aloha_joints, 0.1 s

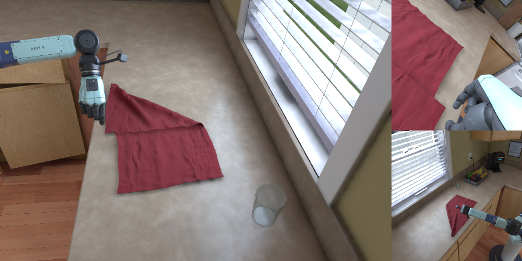R joints 48 -63 99 68 24 96 94, 52 551 966, 0 0 -100, 86 -51 0, 11, tips 15 28 124, 15 64 125, 6 43 74, -10 40 66, -22 39 60. Camera 807 187 1614, -51 56 -65, 70 72 7
[0.832, -1.093, 1.726, 1.182, 0.425, 1.681, 1.636, 0.11, 0.015, 0.028, 0.124, 0.015, 0.064, 0.125, 0.006, 0.043, 0.074, -0.010, 0.040, 0.066, -0.022, 0.039, 0.060]

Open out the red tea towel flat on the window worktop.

[0.849, -1.114, 1.741, 1.172, 0.440, 1.668, 1.643, 0.11, 0.015, 0.028, 0.124, 0.016, 0.065, 0.125, 0.006, 0.044, 0.075, -0.010, 0.040, 0.067, -0.021, 0.039, 0.060]
